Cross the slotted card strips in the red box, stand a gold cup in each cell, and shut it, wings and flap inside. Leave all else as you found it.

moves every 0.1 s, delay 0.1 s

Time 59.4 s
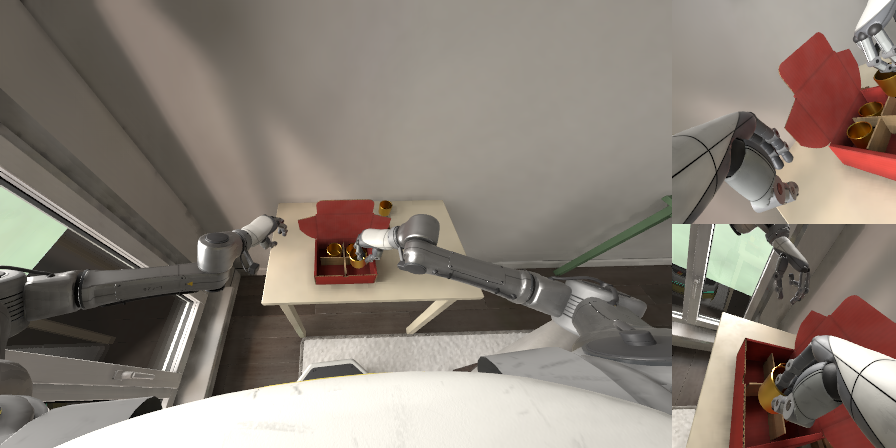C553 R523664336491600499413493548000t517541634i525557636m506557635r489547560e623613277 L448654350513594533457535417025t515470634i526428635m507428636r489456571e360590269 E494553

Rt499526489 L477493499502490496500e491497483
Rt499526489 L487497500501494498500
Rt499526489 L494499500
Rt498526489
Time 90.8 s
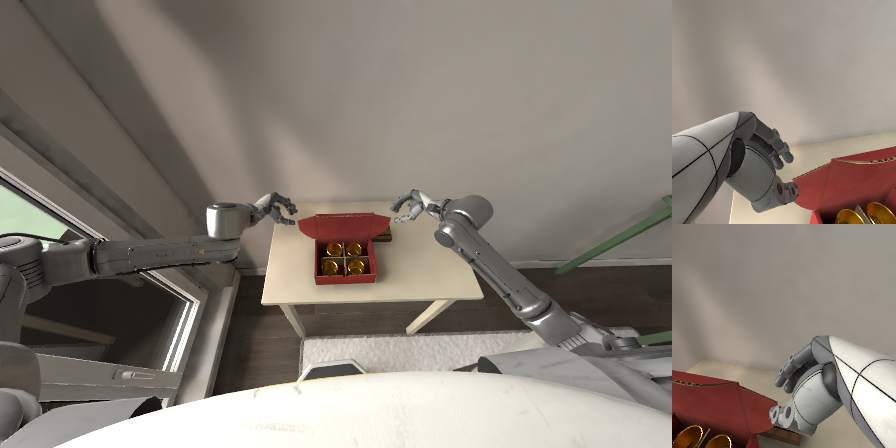C553 R550643365443581509504492600026t515530634i525571636m507572635r489543571e619625258 L464643363557581512509507401026t515471634i526429636m507428635r489457571e366584284 E494553

hold
L500501499
hold
R498503500 L502503500
R494509502499499500500 L506509501499500500500
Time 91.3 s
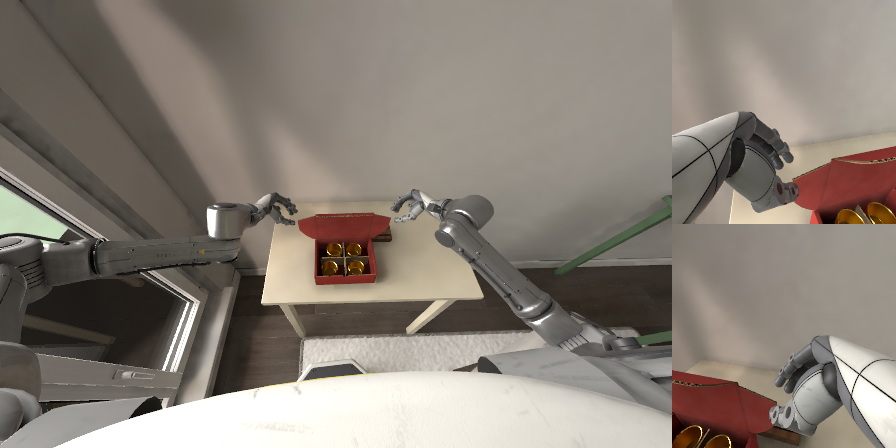C553 R550643365443581509504492600026t515530634i525571636m507572635r489543571e619625258 L464644363557581512509507401026t515471634i526429636m507428635r489457571e367584284 E494553

R491515504499498500500 L511514502
R488518504 L513518502
R487519502 L513519502
R488517500 L511517501e511508508
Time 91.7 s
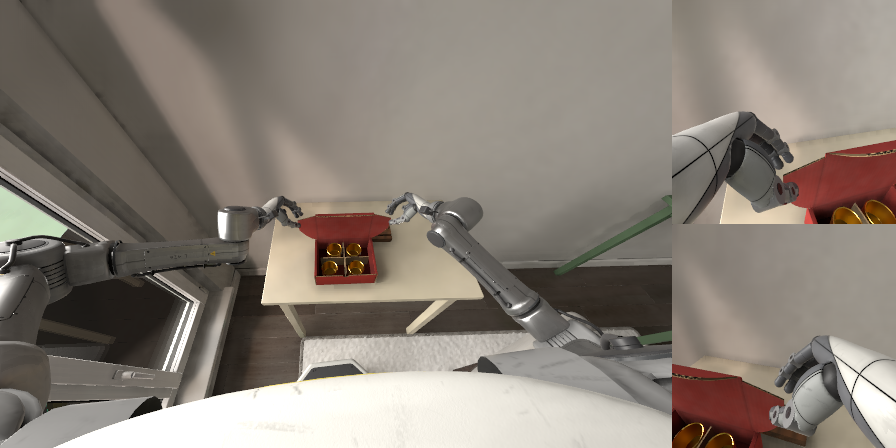C553 R546650367442581507502494600026t515530634i525571636m507572635r489543571e614628260 L469650364557581510509506401026t515471634i526429636m507428635r489457571e371590286 E494553

R491512500500500499500 L509512500e509504507
R496507499 L504507500500499500500
R499502499500500500500
hold
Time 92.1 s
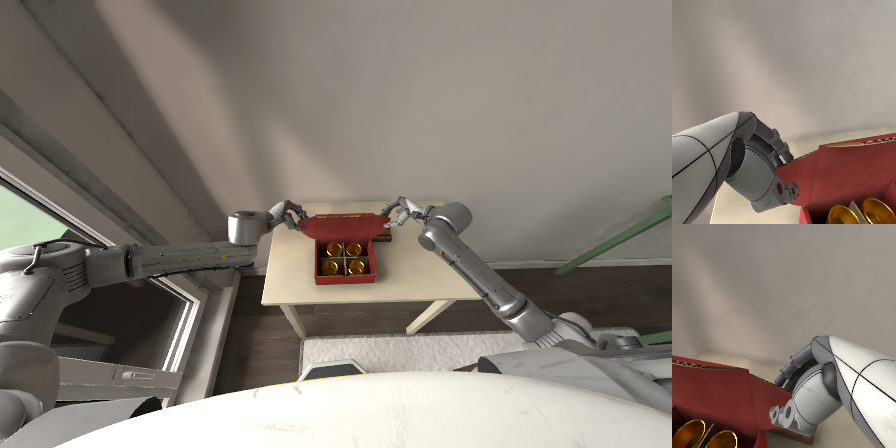C553 R544654367443582506502494600026t515530634i525571636m507572635r489543571e612630260 L471654365557581511510506401026t515471634i526429636m507428635r489457571e374593287 E494553

Rt501503500i500496500m500497500 Lt500497500i500504500m500503500
Rt501506500i500494500m500495500 Lt501495500i500506500m500505500
Ri500494500m500495500 Li500506500m500505500
Rt501504500i500494500m500494500 Lt501496500i500506500m500505500
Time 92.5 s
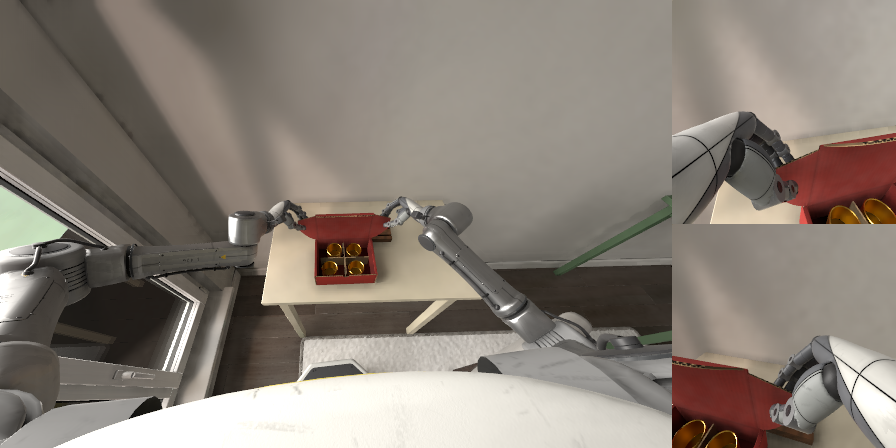C553 R544654367443582506502494600018t516534634i525567636m507568636r489543571e612630260 L471654365557581511510506401018t516467634i526433636m506432635r489457571e374593287 E494553

Rt501504500i500494500m500495500 Lt501496500i500506500m500505500
Rt501504500i500494499m500494499 Li500507499m500505500
Rt501504500i500493499m500494499 Lt501496500i500507499m500505500
Rt501504500i500494500m500495500 Lt501496500i500505500m500505500
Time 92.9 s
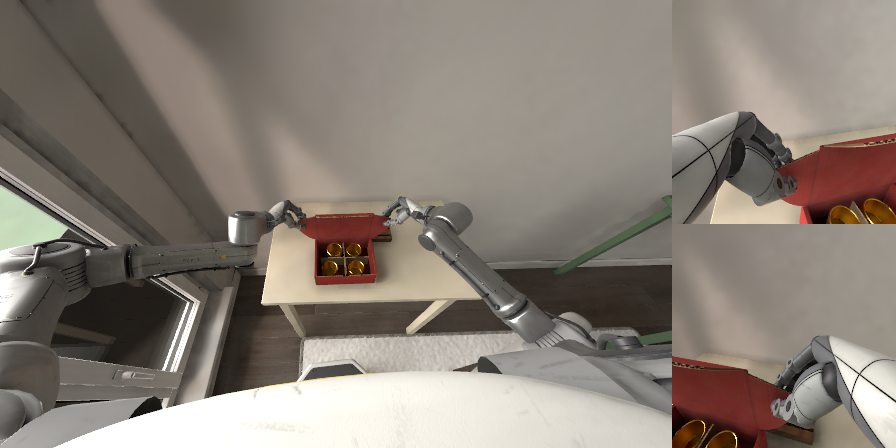C553 R544654367443582506502494600004t517539634i525558635m507560635r489543571e612630260 L471654365557581511510506401005t516462634i526442635m506439635r489457571e374593287 E494553

Rt501504500m500496500 Lm500505500
Rt500502499i500498499m500500499 Lt501496500i499500500m500505500
Rt501510496i498494497m500497498r500500499 Lt500494498i499504498m500502498r500500499
Rt502519492i497491495m499493496r500500497 Lt501485494i498509496m500505496r500500497
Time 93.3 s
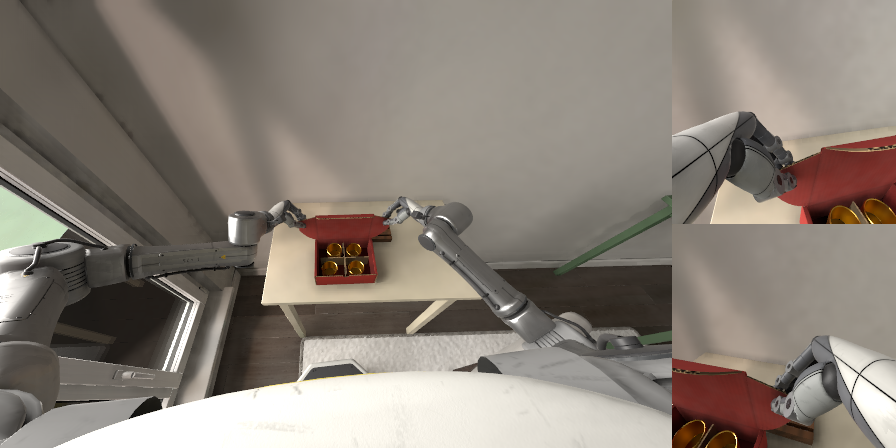C553 R544654367443582506502494600001t517540634i526556636m507558635r489543571e612630260 L471654365557581511510506401001t517460635i526443636m507443636r489457571e374593287 E494553

Rt502523491i497488495m499490496 Lt502477490i497512495m499509494
Rt502522491m499491495r500500497 Lt502478491r500500497
Rt502521491i497488495r500500497 Lt502479491i496512495m499510495r500500497
Rt502521491r500500497 Lt502479491r500500497
Rt502521492r500500497 Lt502479491r500500497
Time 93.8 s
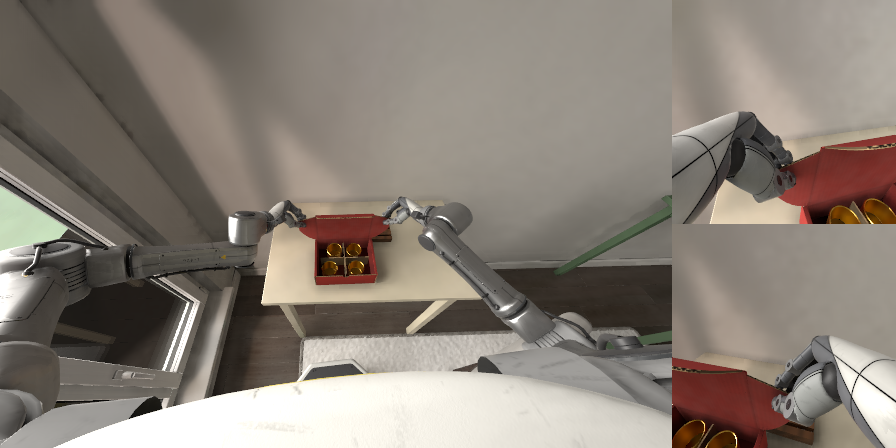C553 R543654367443582506502494600000t517542633i526556635m506557634r489543566e612630260 L471654365557581511510506401000t517458633i525444635m506444634r489457567e374593287 E494553

Rt502521492r500501497 Lt501479491r500499497
Rt502521492r500501497 Lt501479491r500499497
R500501498500501500500t501521491r500501497 L500500498500499500500t501479491r500499497
R499501497500504500500t501521491r500501498 L501501498500496500500t501479491r500499498
